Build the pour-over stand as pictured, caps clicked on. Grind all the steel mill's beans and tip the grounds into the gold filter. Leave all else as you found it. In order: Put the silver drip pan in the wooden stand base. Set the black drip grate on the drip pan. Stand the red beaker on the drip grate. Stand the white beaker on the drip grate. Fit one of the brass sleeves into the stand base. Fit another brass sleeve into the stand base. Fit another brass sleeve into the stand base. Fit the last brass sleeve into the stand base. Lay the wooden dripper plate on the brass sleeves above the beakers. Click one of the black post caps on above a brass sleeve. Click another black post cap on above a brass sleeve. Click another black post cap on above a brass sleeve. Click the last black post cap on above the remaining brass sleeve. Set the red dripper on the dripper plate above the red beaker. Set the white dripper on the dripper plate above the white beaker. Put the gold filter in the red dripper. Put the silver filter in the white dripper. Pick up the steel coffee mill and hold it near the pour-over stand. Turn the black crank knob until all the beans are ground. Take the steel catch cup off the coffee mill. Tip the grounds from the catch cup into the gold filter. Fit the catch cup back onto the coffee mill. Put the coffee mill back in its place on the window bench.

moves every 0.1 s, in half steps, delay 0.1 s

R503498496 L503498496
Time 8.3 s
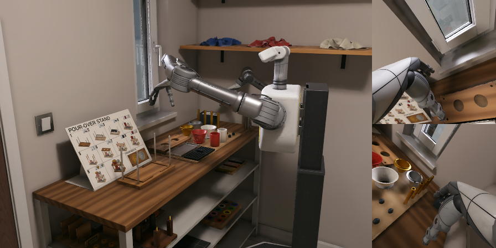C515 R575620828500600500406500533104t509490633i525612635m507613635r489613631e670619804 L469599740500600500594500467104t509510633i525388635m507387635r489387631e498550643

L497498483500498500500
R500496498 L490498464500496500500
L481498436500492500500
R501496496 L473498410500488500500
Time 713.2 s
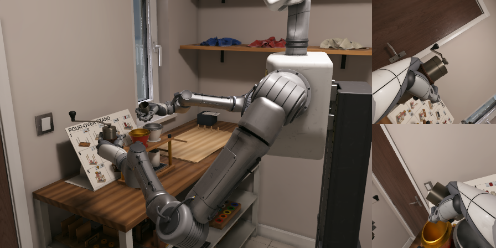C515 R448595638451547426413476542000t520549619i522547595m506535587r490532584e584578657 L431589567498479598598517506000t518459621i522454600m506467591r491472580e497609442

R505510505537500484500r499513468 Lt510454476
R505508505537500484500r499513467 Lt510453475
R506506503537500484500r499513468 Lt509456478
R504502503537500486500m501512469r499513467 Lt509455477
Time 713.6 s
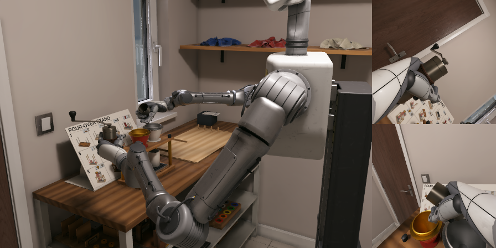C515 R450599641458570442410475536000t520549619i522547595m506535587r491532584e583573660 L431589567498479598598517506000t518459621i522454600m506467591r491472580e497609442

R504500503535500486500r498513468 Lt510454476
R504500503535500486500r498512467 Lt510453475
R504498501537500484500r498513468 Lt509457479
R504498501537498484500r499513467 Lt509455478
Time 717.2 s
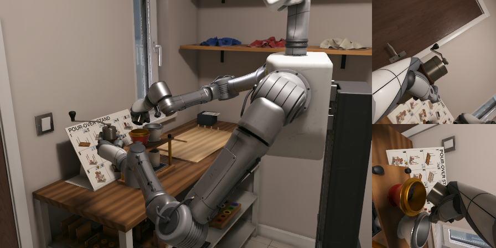C515 R451599645508578562401499514000t520549619i522547595m506535587r490532584e550562654 L431589567498479598598517506000t518459621i522454600m506467591r491472580e497609442

R509502508465500514500r499513468 Lt510454476
R507502507465500516500m500512469r499513467 Lt510453475
R505500505465500516500r499513468 Lt509456478
R504500503465500516500r499513467 Lt509455477
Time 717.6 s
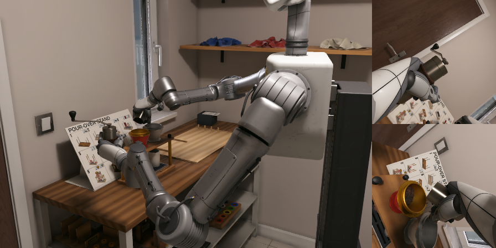C515 R452601646499592540401493515000t520549619i522547595m506535587r491532584e559564657 L431589567498479598598517506000t518459621i522454600m506467591r491472580e497609442

R504498503465500516500r498513468 Lt510454476
R504498501465500516500r498513467e533504510 Lt510453475
R502498498465500516500r498513468 Lt509457479
R502496498465500516500r499513467 Lt509455478
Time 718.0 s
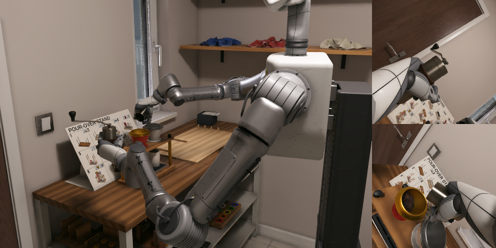C515 R452601646490598518402487517000t520549619i522547595m506534587r490532584e565565659 L431589567498479598598517506000t518459621i522454600m506467591r491472580e497609442

R502498498465500514500r499513468 Lt510454476
R502498498465500514500r499513467 Lt510453475
R503496496465500516500r499513468 Lt509456478
R503496494465500516500r499513467 Lt509455477
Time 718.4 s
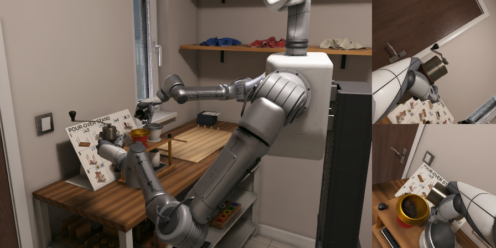C515 R451601645478597489404481522000t520549619i522547595m506534587r491532584e574567661 L431589567498479598598517506000t518459621i522454600m506467591r491472580e497609442

R501498494465500514500r498513468 Lt510454476
R501498496465502514500r498513467 Lt510453475
R499496494465502516500r498513468 Lt509457479
R499496492467500516500r499513467 Lt509455478i500499457
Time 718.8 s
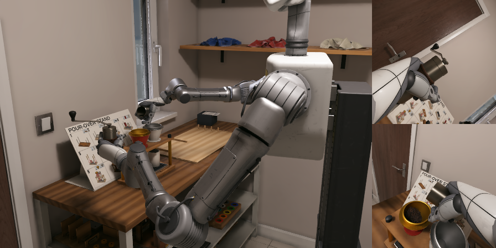C515 R451601643469590468406478527000t520549619i522547595m506534587r490532584e578569660 L431589567498479598598517506000t518459621i522454600m506467591r491472580e497609442

R501494492467500514500r499513468 Lt510454476
R501492492467500514500r499513467 Lt510453475
R499494492465500514500m501512469r499513468e507506497 Lt509456478
R499490492467500514500r499513467e504504499 Lt509455477
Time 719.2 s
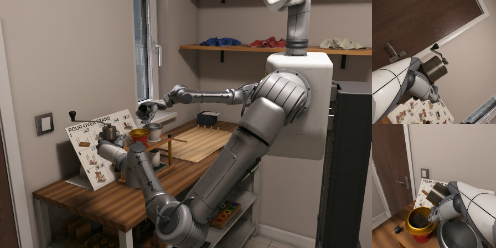C515 R450600641461575447409475533000t520549619i522547595m506534587r491532584e582573660 L431589567498479598598517506000t518459621i522454600m506467591r491472580e497609442

R500488490467500514500r498513468e503508496 Lt510454476
R500486490465500516500r498513467 Lt510453475
R498482487465500516500r498513468 Lt509457479
R498480487465500514500i500499463r499513467 Lt509455478i499498457
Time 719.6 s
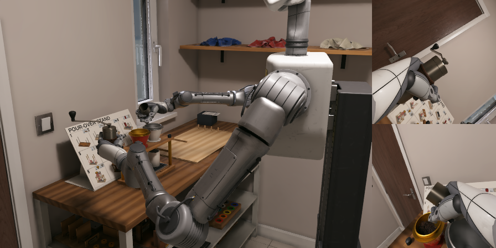C515 R449596639452552429412475540000t520549619i522547595m506534587r490532584e584576659 L431589567498479598598517506000t518459621i522454600m506467591r491472580e497609442

R498478486465500514500r499513468 Lt510454476
R497474485465500514500r499513467 Lt510453475
R498474486465500514500r499513468 Lt509456478
R497470485465500516500r499513467 Lt509455477
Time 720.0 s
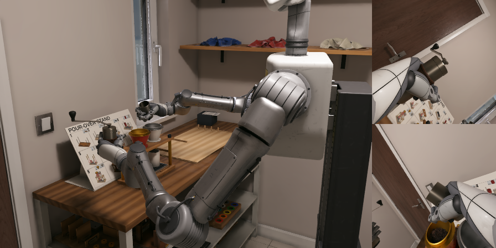C515 R448590636448527419415477547000t520549619i523547595m506534587r491532584e583586653 L431589567498479598598517506000t518459621i522454600m506467591r491472580e497609442

R498470486465500516500i499499463m500512469r498513468 Lt510454476
R498470487469500513500r498513467 Lt510453475r500483471
R498476487474500510500r498513468 Lt509457479
R501476482483500507500r499513467 Lt509455478
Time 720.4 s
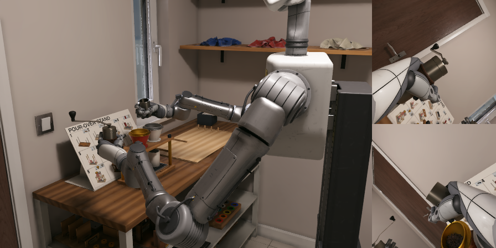C515 R447584634447503415417481552000t520549619i522547595m506534587r490532584e581596645 L431589567498479598598517506000t518459621i522454600m506467591r491472580e497609442

R509474473r499513468 Lt510454476
R513476449498498502500r499513467 Lt510453475
R516488424r499513468 Lt509456478
R515506403498496502500r499513467e511492508 Lt509455477
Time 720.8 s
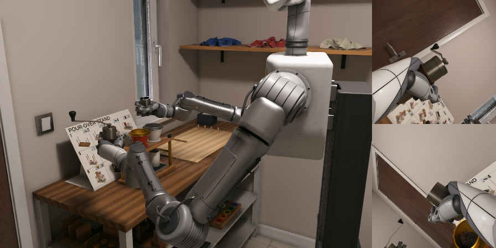C515 R449580625447499415417481552000t520549619i522547595m506534587r491532584e584595647 L432589568498479598598517506000t518459621i522454600m506467591r491472580e497609442

R511520394498496502500r498513468e500498502 Lt510454476
R503530393498496502500r498513467e487508492 Lt510453475
R496536394498494502500r498513468e476514484 Lt509457479
R492542395497494504500r499513467e468526474 Lt509455478
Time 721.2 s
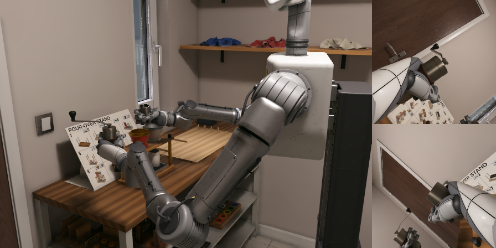C515 R450587603450496413415482550000t520549619i522547595m506534587r490531584e583595646 L431589567498479598598517506000t518459621i522454600m506467591r491472580e497609442

R489546399497494504500r499513468e467540460 Lt510454476
R485550402498494502500r499513467e465554443 Lt510453475
R483554403498494502500r499513468e467568421 Lt509456478
R480556407496496501500r499513467e471576401 Lt509455477
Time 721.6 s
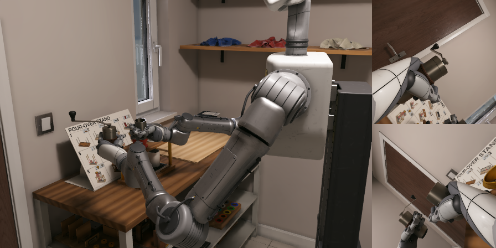C515 R446597582454493412414481546000t520549619i522547595m506534587r491532584e577607634 L431589567498479598598517506000t518459621i522454600m506467591r491472580e497609442

R475556410496496501500r498513468e472576385 Lt510454476m499489465
R473558412498494502500m501512469r498513467e467568376 Lt510453475
R471562414498494502500r498513468e463554374 Lt509457479
R466564417498496500500r499513467e458538379 Lt509455478r501483471
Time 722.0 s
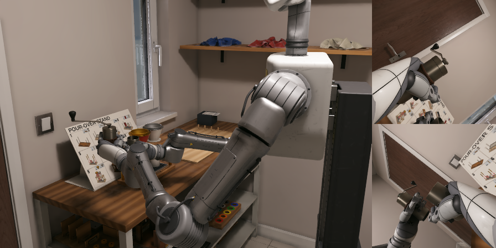C515 R440610564458490410412481543000t520549619i522547595m506534587r490531584e571621608 L431589567498479598598517506000t518459621i522454600m506467591r491472580e497609442

R463562420498496500500r499513468e453524388 Lt510454476
R461558424498496502500r499513467e447510399 Lt510453475m500489465
R460554428r499513468 Lt509456478
R462542438500498500500r499513467 Lt509455477
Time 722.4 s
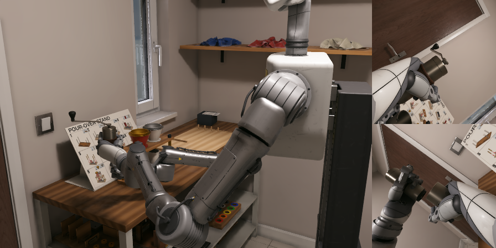C515 R432623547460487409411481541000t520549619i522547595m506534587r491532584e561624586 L431589567498479598598517506000t518459621i522454600m506467591r491472580e497609442

R468524452500498500500r498513468 Lt510454476
R477500470r498513467 Lt510453475
R487478483r498513468 Lt509457479
R497468493r499513467 Lt509455478
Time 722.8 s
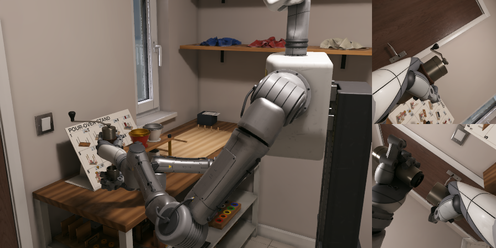C515 R426625540461486409411481541000t520549619i522547595m506534587r490531584e555623579 L431589567498479598598517506000t518459621i522454600m506467591r491472580e497609442

R502470498m500512469r499513468 Lt510454476
R504480501r499513467 Lt510453475
Rr498513468 Lt509456478
R502492500r498513467 Lt509455477
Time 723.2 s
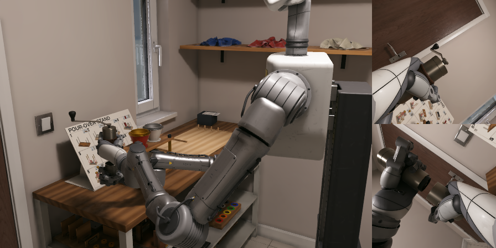C515 R426621539461487409411481541000t520549619i522547595m506534587r490531584e555622581 L431589567498479598598517506000t518459621i522454600m506467591r491472580e497609442

R502492500r499513468 Lt510454476
Rr499513467 Lt510453475
R504494501r499513468 Lt509457479
Rr499513467 Lt509455478
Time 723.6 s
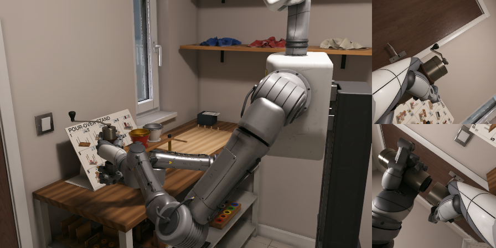C515 R426620539461487409411481541000t520549619i522547595m506534587r491531584e555622582 L431589567498479598598517506000t518459621i522454600m506467591r491472580e497609442

Rr498513468 Lt510454476
Rr498513467 Lt510453475
Rr498513468 Lt509456478
Rr499513467 Lt509455477
Rr499513468 Lt510454476
Rr499513467 Lt510453475
R503498505m501512469r499513468 Lt509457479
Ri498499463r499513467 Lt509455478
Rr499513468 Lt510454476
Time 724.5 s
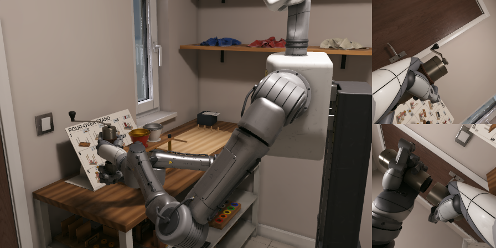C515 R426620540461487409411481541000t520549619i522547595m506534587r491531584e555622582 L431589567498479598598517506000t518459621i522454600m506467591r491472580e497609442

Rr498513467 Lt510453475
Rr498513468 Lt509456478
Ri499499463r498513467 Lt509455477
R500492498497500506500r499513468e485494491 Lt510454476i500499457
R496486497494498511500r499513467e478492478 Lt510453475
R495482495493498515500r499513468e472490473 Lt509457479
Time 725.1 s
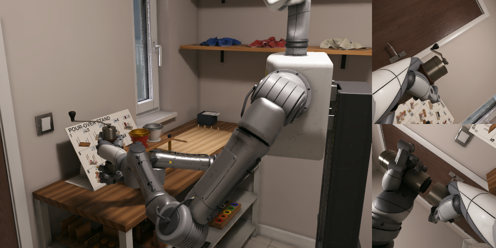C515 R426619540462485409411479541000t520549619i522547595m506534587r490531584e553622580 L431589567498479598598517506000t518459621i522454600m506467591r491472580e497609442

R497484495495500515500r499513467e472490477 Lt509455478
R498484498496500513500r499513468e476488488 Lt510454476
R500484498496500509500r499513467e482490497 Lt510453475
R504488501m500512469r498513468e490496508 Lt509456478
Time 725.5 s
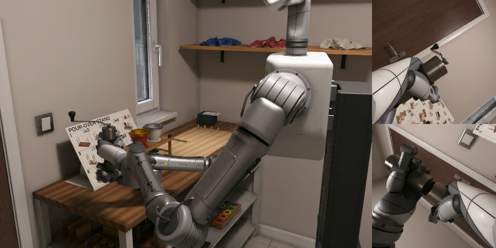C515 R424616539464477409413472541000t520549619i522547595m506534587r491531584e550620577 L431589567498479598598517506000t518459621i522454600m506467591r491472580e497609442

R508492503500500500500r498513467e499498516 Lt509455477
R509496504503500494500i500499463r498513468 Lt510454476i499498457
R508498503504500489500r499513467 Lt510453475
R508498503504500487500r499513468 Lt509457479
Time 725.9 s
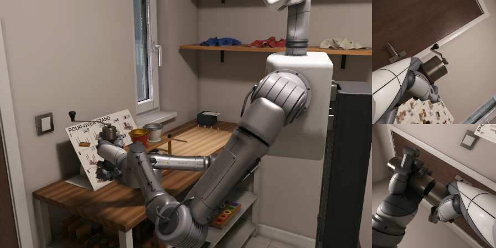C515 R425615539464479409413474541000t520549619i522547595m506534587r490531584e551621582 L431589567497479598598517506000t518459621i522454600m506467591r491472580e497609442

R506496503504502487500r499513467 Lt509455478
R506494501504500491500r499513468 Lt510454476
Rr499513467 Lt510453475
R504496501502500498500i499499463r498513468 Lt509456478
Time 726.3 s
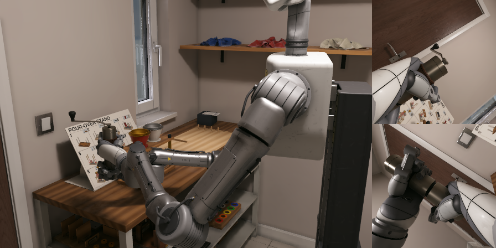C515 R426615539462484409411480540000t520549619i523547595m506534587r491531584e553621588 L431589567497479598598517506000t518459621i522454600m506467591r491472580e497609442

Rr498513467 Lt509455477
Rr498513468 Lt510454476
Rr499513467 Lt510453475
R504494501r499513468 Lt509457479
R504490501m501512469r499513467 Lt509455478
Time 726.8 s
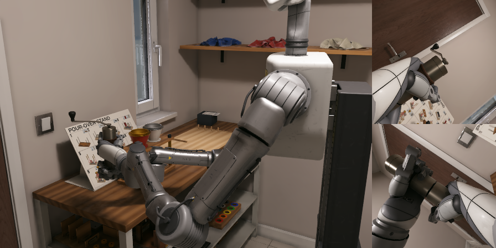C515 R426615539462485409411480540000t520549619i522547595m506534587r490531584e553620589 L431589567497479598598517506000t518459621i522454600m506467591r491472580e497609442

R504484501r499513468 Lt510454476
R502480500r499513467 Lt510453475
R502476498r499513468 Lt509456478
R502474498r498513467 Lt509455477r500483471
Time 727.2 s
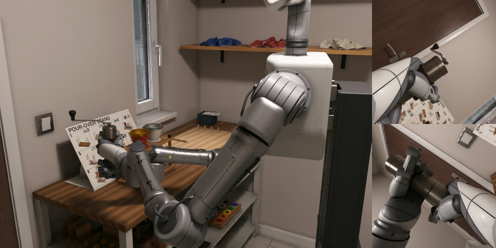C515 R426613540462484409411481541000t520549619i522547595m506534587r491531584e553620590 L431588567497480598598517506000t518459621i522454600m506467591r491472580e496608442

R504472499r498513468 Lt510454476
R502470498r499513467 Lt510453475
Rr499513468 Lt509457479
R500484500r499513467 Lt509455478
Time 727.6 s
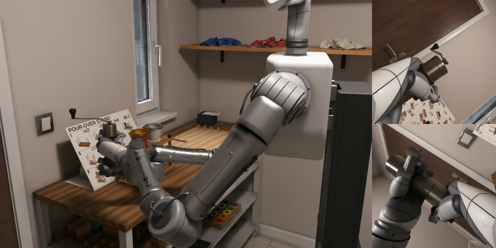C515 R426611539462482409411482541000t520549619i522547595m506534587r490531583e553621590 L432587568497483598598517506000t518459621i522454600m506467591r491472580e492604440

R500496502r499513468 Lt510454476
R500504502 Lt510453475
R502510502 Lt509456478
R504512503 Lt509455477
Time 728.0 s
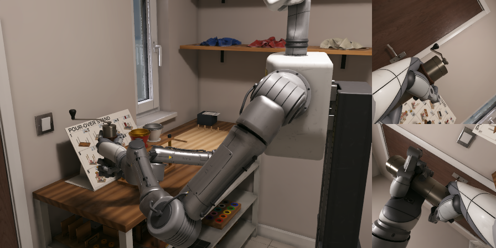C515 R426613539462482409411481541000t520549619i522547595m506534587r491531583e553621588 L431589567497482598598517506000t518459621i522454600m506467591r491472580e494607441

R504510503 Lt510454476
R504508503 Lt510453475
Lt509457479
Lt509455478
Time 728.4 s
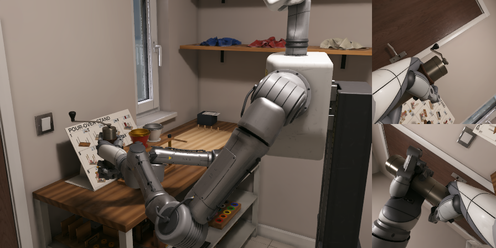C515 R426614539462485409411480540000t520549619i522547595m506534587r491531584e553620589 L431590567497479598598517506000t518459621i522454600m506467591r491472580e497610443

Lt510454476
Rm500512469 Lt510453475
Lt509456478
R504500501 Lt509455477
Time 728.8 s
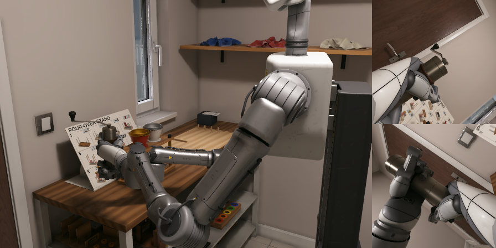C515 R425615539462486409411480540000t520549619i522547595m506534587r491531583e553620590 L431589567498479598598517506000t518459621i522454600m506467591r491472580e498610443

R504498501r498513468 Lt510454476
R504494501 Lt510453475
Lt509457479
R504496501498500502500r499513467 Lt509455478
Lt510454477r501483471
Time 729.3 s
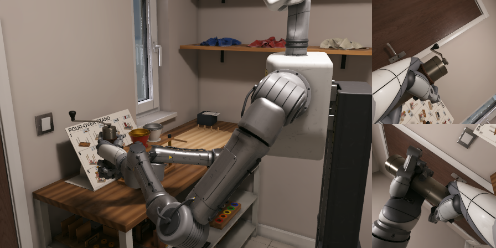C515 R425614540462486409411480541000t520549619i522547595m506534587r490531583e553620590 L431589567498479598598517506000t518459621i522454600m506467591r491472580e497610443

Rr499513468 Lt510453475m500489465
Lt509456478
Rr498513467 Lt510455477
Rt504519493i500496481m500509483r499510482 Lt510454476
Rt502511501i499494494m500505491r499509484 Lt510453475
Rt497491513i500503523m500512513r499505497 Lt509456478
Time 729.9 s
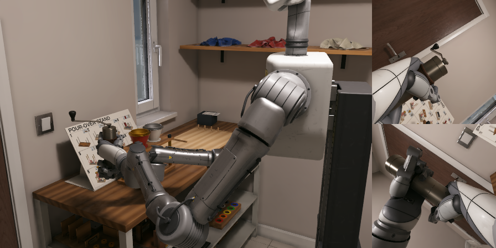C515 R426614539462485409411481541000t520548620i523547595m506535587r490532584e553620590 L431589567498479598598517506000t518459621i522454600m506467591r491472580e497610442

Rt493466515i502534541m500531537r498520529 Lt509455478i500498457
Rt493459508i503556534m500560544r497556545 L502498500501498496500t510454477
Rt495469501i502545513m501563530r498572538 Lt510453475
Rt497482498i500526499m501536509r501557514 Lt509456478
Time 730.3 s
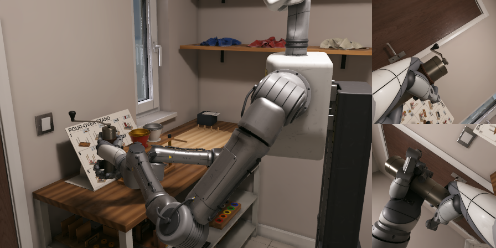C515 R426614540462485409410481540064t511507637i525593638m506582633r488571627e553620590 L431589567498479598598517506000t518460622i522454600m506467591r491472580e497609442

Rt498486497i499512498m501518500r502523501 Lt510455477
Ri500508497m500509499r501509499 Lt510454476
R504496503 Lt510453475
R511496518t500498500 Lt509456478
